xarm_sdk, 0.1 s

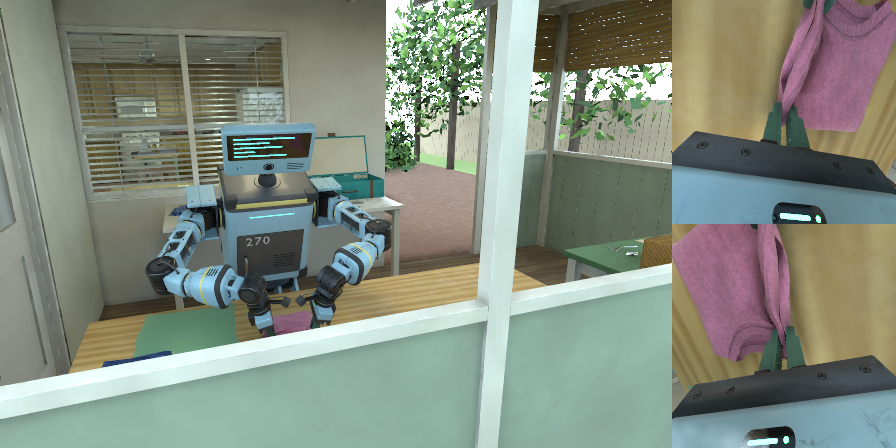R 477 -83 825, -24 28 -93, 96 -9 -27, 8. L 499 49 826, -28 -23 -93, -96 9 27, 8. Base. Camera 1766 -305 1547, -91 32 -26, 33 94 -2
right.set_servo_cartesian([477.3, -82.6, 824.6, -163.6, -14.4, 80.3])
right.set_gripper_position(62)
left.set_servo_cartesian([499.2, 49.1, 826.2, 164.0, -14.0, -91.5])
left.set_gripper_position(64)
base.move(0.0, 0.0, 0.0)

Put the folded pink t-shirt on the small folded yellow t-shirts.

right.set_servo_cartesian([478.9, -83.7, 835.7, -165.1, -14.3, 80.7])
right.set_gripper_position(57)
left.set_servo_cartesian([500.8, 48.0, 836.2, 165.4, -14.3, -91.9])
left.set_gripper_position(60)
base.move(0.0, 0.1, 0.0)
